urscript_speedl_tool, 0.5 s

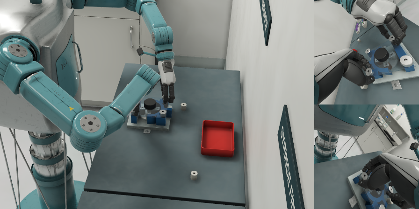R -79 990 1272, 0 100 0, -34 0 94, 27, tips 16 26 125, 24 68 126, 6 68 125. L 34 991 1348, 0 100 0, -27 0 96, 27, tips 15 -25 124, 24 -67 125, 6 -67 125. Base. Camera 1062, 0 61 80, 100 0 0

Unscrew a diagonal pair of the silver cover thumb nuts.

speedl(in_tool([0.003, 0.000, 0.000, 0.01, 0.00, 1.72]), a=5) # right
rq_move(179) # right
set_thumb([-0.002, -0.001, 0.000]) # right
set_index([0.000, 0.000, 0.000]) # right
set_middle([0.000, 0.000, 0.000]) # right
speedl(in_tool([-0.002, 0.001, 0.000, -0.01, -0.01, 1.71]), a=5) # left
rq_move(180) # left
set_thumb([0.000, -0.003, 0.000]) # left
set_index([0.000, 0.000, 0.000]) # left
set_middle([0.000, 0.000, 0.000]) # left
set_base([0.000, 0.000, 0.000])
